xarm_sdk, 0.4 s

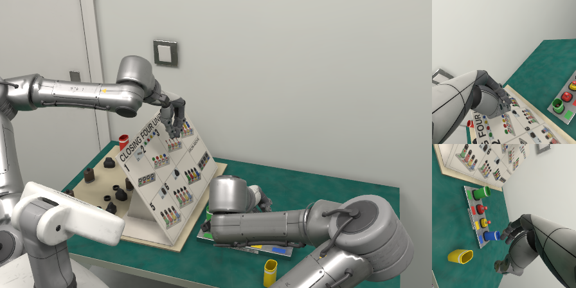R 582 -37 174, 43 -40 -81, 68 73 0, 47, tips 13 19 134, 26 84 135, 6 82 135, -11 43 71. L 596 302 297, 1 0 -100, -99 -13 -1, 0, tips 18 -46 134, 25 -58 135, 7 -54 135, -11 -44 65. Base. Camera -204 -595 959, 64 59 -50, 68 -73 0
right.set_servo_cartesian([582.3, -36.6, 173.9, 179.7, 36.0, 136.9])
right.set_gripper_position(389)
right.move_thumb(13.5, 19.4, 134.1)
right.move_index(25.7, 83.9, 135.4)
right.move_middle(6.4, 82.2, 135.4)
right.move_ring(-11.0, 43.4, 70.9)
left.set_servo_cartesian([595.5, 301.9, 297.4, -179.3, -0.1, -82.7])
left.set_gripper_position(0)
left.move_thumb(17.9, -46.4, 134.0)
left.move_index(25.4, -57.5, 135.2)
left.move_middle(6.6, -54.0, 135.0)
left.move_ring(-10.5, -44.4, 65.1)
base.move(0.0, 0.0, 0.0)

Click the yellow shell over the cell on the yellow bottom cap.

right.set_servo_cartesian([592.1, -56.7, 172.1, 179.6, 26.5, 151.4])
right.set_gripper_position(332)
right.move_thumb(13.4, 22.6, 133.6)
right.move_index(25.7, 80.0, 135.4)
right.move_middle(6.4, 78.9, 134.9)
right.move_ring(-11.1, 43.7, 70.7)
left.set_servo_cartesian([560.2, 355.2, 335.0, -180.0, -0.1, -89.6])
left.move_thumb(18.1, -49.6, 132.9)
left.move_index(24.8, -55.7, 135.2)
left.move_middle(6.5, -52.5, 134.7)
left.move_ring(-10.5, -45.2, 64.8)
base.move(0.1, -0.1, 0.0)
